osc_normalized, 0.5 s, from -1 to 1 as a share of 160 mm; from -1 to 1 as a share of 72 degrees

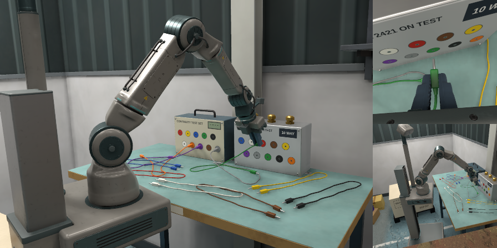R 674 -39 139, 49 1 -87, 2 -100 0, 11. Base. Camera -335 -818 450, 63 76 -18, 77 -64 -4

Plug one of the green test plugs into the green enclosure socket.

[0.072, -0.060, -0.379, 0.002, -0.006, 0.106, 1.00, 0.000, 0.000, 0.000]
